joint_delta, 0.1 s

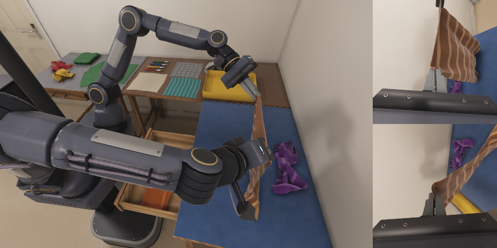R joints -11 31 -17 74 54 41 34, 685 -135 1224, 66 60 -45, -59 4 -81, 2. L joints -5 34 3 69 33 37 -133, 693 84 1229, 62 -62 -48, -59 4 -81, 2. Torso joints 572. Base. Camera 550 -405 1589, -13 68 -72, 99 14 -5

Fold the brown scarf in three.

R500470509566510477474498 L511470509563504486486502
